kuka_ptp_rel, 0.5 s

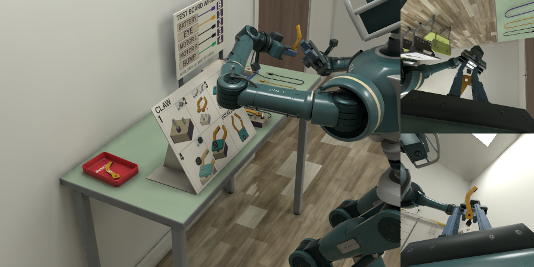R joints 40 62 -56 108 22 64 -158, 396 -149 293, -3 79 62, 80 -35 48, 34. L joints 94 26 -82 91 142 -54 -64, 419 -91 292, -28 -85 -44, 92 -37 14, 21. Torso joints 300. Base. Camera -501 1430 999, 57 -65 -50, -76 -65 -3

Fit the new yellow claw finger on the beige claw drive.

R: PTP_REL {A1 1.99, A2 -2.69, A3 0.73, A4 2.54, A5 -0.21, A6 -5.68, A7 0.09}
L: GRIP(0.0)
